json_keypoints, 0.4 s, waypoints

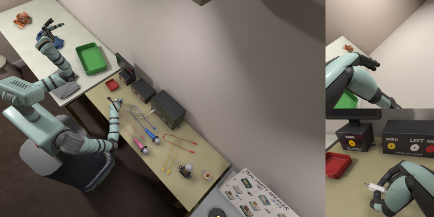R 523 -48 55, 5 70 -71, 93 -29 -22, 2, tips 13 28 90, 15 47 91, 5 37 53. L 484 258 688, 100 9 -1, 9 -98 15, 81, tips 13 10 103, 18 -89 104, 3 -89 105. Base. Camera 36 -788 1464, 41 24 -88, 59 -81 6
{"right": {"points": [516.9, -132.1, 139.5, 513.2, -44.3, 57.1, 533.7, -50.8, 52.2], "thumb": [13.5, 27.8, 90.1], "index": [15.4, 47.4, 91.1], "middle": [5.3, 37.4, 52.9]}, "left": {"points": [364.8, 247.6, 688.5, 488.8, 208.8, 695.3, 479.9, 307.8, 679.8], "thumb": [12.7, 10.3, 103.3], "index": [17.8, -89.0, 104.3], "middle": [3.4, -89.5, 105.3]}, "base": [0.0, 0.0, 0.000]}

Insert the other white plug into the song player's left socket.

{"right": {"points": [523.3, -153.9, 144.4, 537.8, -65.8, 63.7, 553.6, -76.3, 57.5], "thumb": [15.4, 35.7, 86.3], "index": [16.9, 40.9, 87.8], "middle": [5.3, 37.5, 52.9]}, "left": {"points": [364.6, 247.5, 688.6, 488.6, 208.6, 695.3, 479.6, 307.6, 680.0]}, "base": [-0.2, 0.0, 0.000]}
